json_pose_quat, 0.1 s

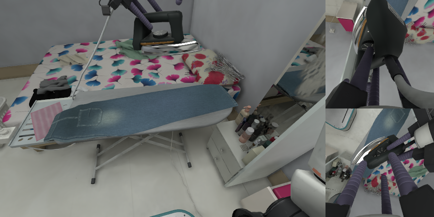R 614 -149 1227, 13 22 -97, 11 97 23, 62. L 668 -106 1154, -1 -65 -76, 95 24 -21, 45. Camera 135 -18 1304, 66 -15 -74, -22 -98 0
{"right": {"position": [0.614, -0.149, 1.227], "rotation": [0.059, 0.065, 0.990, 0.114], "gripper": 0.062}, "left": {"position": [0.668, -0.106, 1.154], "rotation": [0.198, 0.547, 0.763, -0.283], "gripper": 0.045}}

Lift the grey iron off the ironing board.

{"right": {"position": [0.613, -0.149, 1.228], "rotation": [0.060, 0.064, 0.990, 0.114]}, "left": {"position": [0.668, -0.105, 1.157], "rotation": [0.197, 0.545, 0.764, -0.283], "gripper": 0.036}}
